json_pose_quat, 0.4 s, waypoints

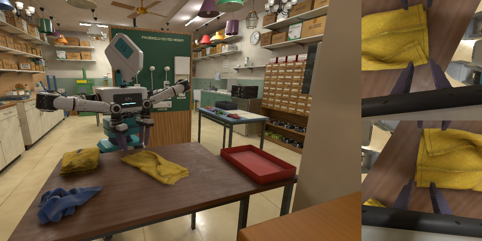R 295 -121 877, -1 13 -99, 99 13 1, 42. L 278 27 878, 3 -13 -99, -98 -19 0, 43. Base. Camera 1298 -511 1306, -74 63 -24, 64 76 0
{"right": {"position": [0.295, -0.121, 0.877], "rotation": [0.048, -0.656, -0.751, -0.046], "gripper": 0.042}, "left": {"position": [0.278, 0.027, 0.878], "rotation": [0.041, 0.768, -0.637, 0.051], "gripper": 0.043}, "base": [0.000, 0.000, 0.000]}

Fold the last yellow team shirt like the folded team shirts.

{"right": {"position": [0.294, -0.120, 0.876], "rotation": [0.045, -0.656, -0.752, -0.045]}, "left": {"position": [0.275, 0.028, 0.878], "rotation": [0.042, 0.753, -0.655, 0.048]}}
